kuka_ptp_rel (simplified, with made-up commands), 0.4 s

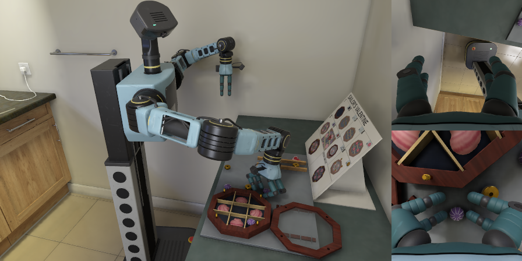R joints 91 37 -111 91 -87 83 103, 457 -199 7, -18 -16 -97, -65 76 0, 32, tips 19 -24 109, 19 24 109, -19 24 109, -19 -24 109. L joints 116 94 -92 130 -76 109 -52, 321 360 221, 0 0 -100, 0 -100 0, 112, tips 19 66 131, 19 -66 131, -19 -66 131, -19 66 131. Torso joints 687. Base. Camera 330 -999 662, -11 89 -44, 99 11 -4

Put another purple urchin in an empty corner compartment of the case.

R: PTP_REL {A1 -0.19, A2 0.00, A3 -0.08, A4 -0.14, A5 -0.11, A6 -0.19, A7 -0.11}
R: GRIP(22.0)
R: SET_thumb({thumb_x 0.0, thumb_y 4.6, thumb_z -1.9})
R: SET_index({index_x 0.0, index_y -6.7, index_z -2.4})
R: SET_middle({middle_x 0.0, middle_y -6.7, middle_z -2.7})
R: SET_ring({ring_x 0.0, ring_y 7.4, ring_z -2.0})
L: PTP_REL {A1 -0.01, A2 -0.10, A3 0.00, A4 -0.05, A5 0.01, A6 -0.01, A7 0.05}
L: GRIP(111.5)
